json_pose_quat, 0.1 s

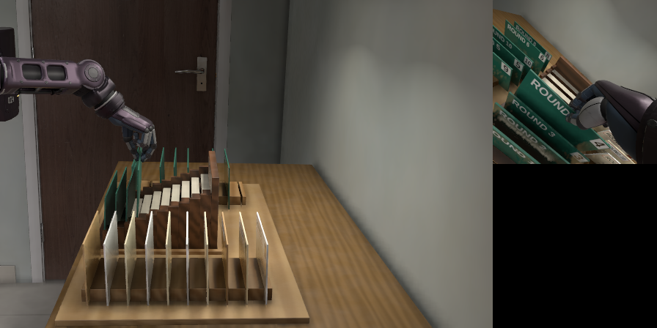R 465 -301 192, 6 6 -100, 99 9 7, 0, tips 13 34 104, 20 45 105, 5 44 105, -9 35 47, -18 35 43. Base. Camera 567 -1555 521, 10 96 -26, 100 -9 4
{"arm": {"position": [0.465, -0.301, 0.192], "rotation": [0.004, 0.675, 0.737, 0.043], "gripper": 0.000, "thumb": [0.013, 0.034, 0.104], "index": [0.020, 0.045, 0.105], "middle": [0.005, 0.044, 0.105], "ring": [-0.009, 0.035, 0.047], "little": [-0.018, 0.035, 0.043]}, "base": [0.000, 0.000, 0.000]}

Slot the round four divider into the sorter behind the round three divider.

{"arm": {"position": [0.465, -0.303, 0.187], "rotation": [0.003, 0.668, 0.742, 0.044], "thumb": [0.015, 0.046, 0.099], "index": [0.019, 0.038, 0.103], "middle": [0.005, 0.038, 0.101], "ring": [-0.009, 0.036, 0.047]}}
